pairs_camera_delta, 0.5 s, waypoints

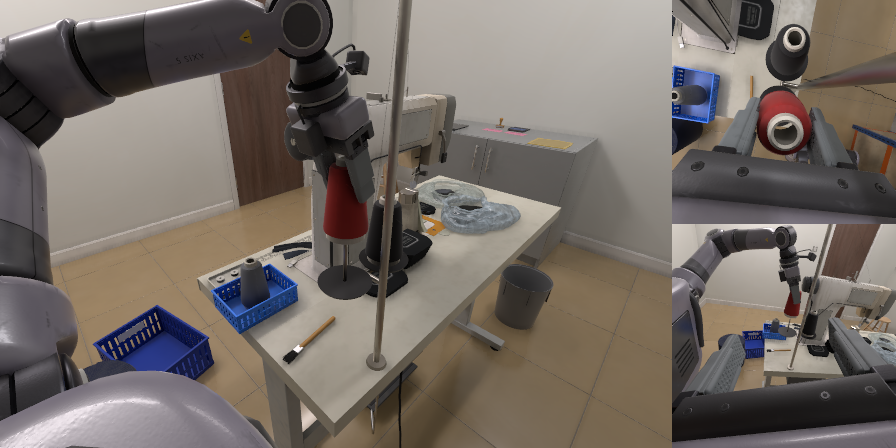R 248 42 62, -61 -30 73, 73 -58 36, 94. L 17 -56 460, 27 70 66, 70 33 -63, 52. Camera 529, 0 -89 -46

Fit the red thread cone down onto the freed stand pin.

R: position x=+0 y=+0 z=+0 | L: position x=+0 y=+40 z=+21 rotation rx=+0.2 ry=+0.0 rz=-0.1 grip=-10
